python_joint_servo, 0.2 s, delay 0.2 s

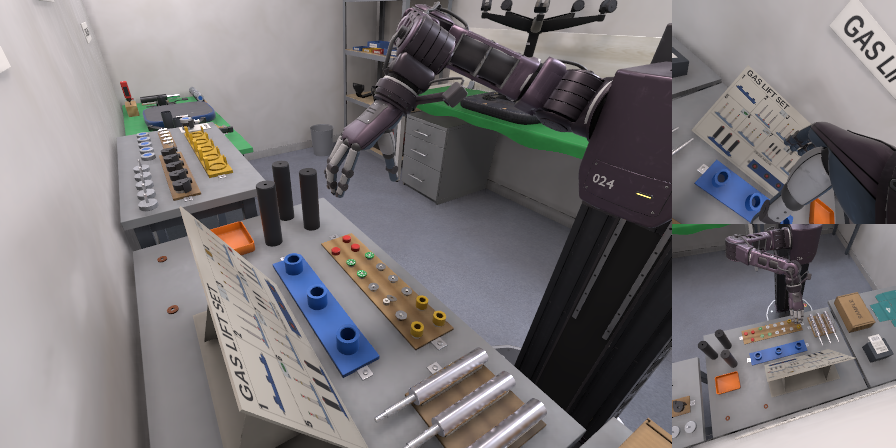R joints 124 49 -111 110 79 -69 64, 523 -163 328, 0 0 -100, 100 0 0, 81, tips 13 -10 103, 18 89 104, 3 90 105, -11 90 102, -24 88 86. Torso joints 648. Base. Camera 775 243 561, -37 -76 -54, -89 45 -2
arm.servo_j([2.159, 0.854, -1.941, 1.926, 1.384, -1.200, 1.109])
arm.gripper.move(0.081)
arm.move_thumb(0.013, -0.010, 0.103)
arm.move_index(0.018, 0.089, 0.104)
arm.move_middle(0.003, 0.090, 0.105)
arm.move_ring(-0.011, 0.090, 0.102)
arm.move_little(-0.024, 0.088, 0.086)
torso.move(0.648)
base.move(0.000, 0.000, 0.000)

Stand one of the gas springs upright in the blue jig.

arm.servo_j([2.072, 0.799, -1.933, 1.857, 1.504, -1.160, 0.831])
